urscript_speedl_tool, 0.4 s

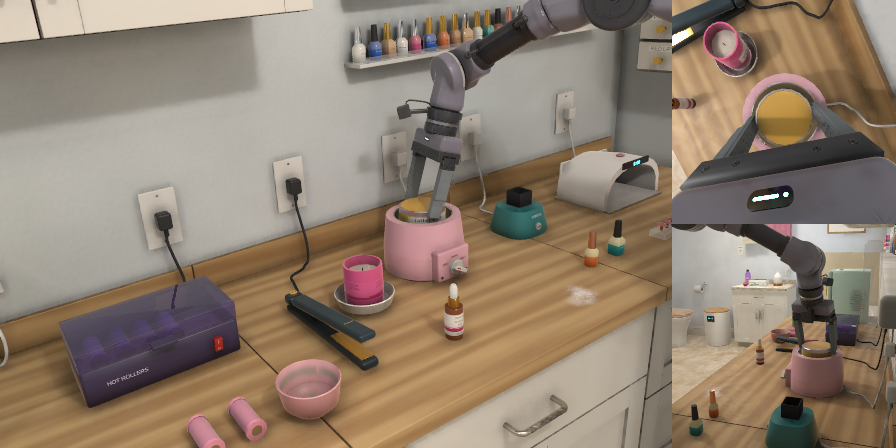R 139 419 1148, -27 96 -10, -34 0 94, 92. Camera 553, -3 36 93, 100 8 0

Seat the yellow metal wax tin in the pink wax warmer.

speedl(in_tool([0.005, 0.000, -0.015, 0.00, 0.00, 0.00]), a=5)
rq_move(0)
